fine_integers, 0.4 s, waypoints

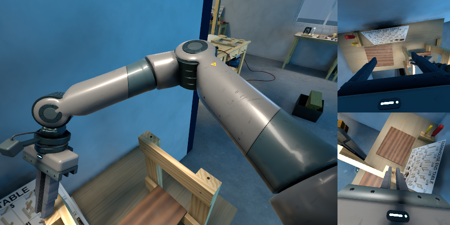R 405 216 480, -35 36 -86, 70 71 1, 15. L 471 401 723, 0 0 -100, 51 -86 0, 128. Base. Head -18 37. Camera 139 -23 923, 75 -25 -61, -31 -95 0
40487,21597,48033,-10039,-24441,-2786,1517,47054,40065,72314,-30306,-8242,23,12800,0,0,0,-3125,6536

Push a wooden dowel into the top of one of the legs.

40470,21639,49025,-10172,-24474,-2744,1517,47019,39973,72367,-30338,-8257,7,12800,20,-22,-2,-3103,6546
